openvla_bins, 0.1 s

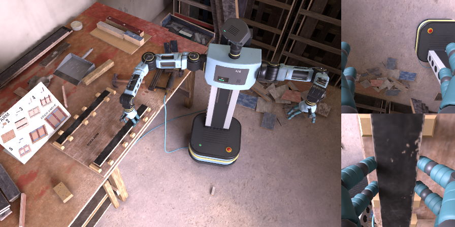R -250 51 1820, 0 59 81, -87 -40 30, 43, tips 19 -30 130, 19 28 131, -19 27 130, -19 -31 131. L 745 18 1632, 1 59 81, -98 -15 12, 112, tips 19 66 131, 19 -66 131, -19 -66 131, -19 66 131. Base. Camera 2382, -1 -59 -81

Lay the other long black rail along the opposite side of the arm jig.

128 130 132 128 128 128 64 128 128 128 128 128 128 128 128 128 128 128 128 128 128 128 128 128 128 255 128 128 128 128 128 128 128 128 128 128 128 128 128 128 128
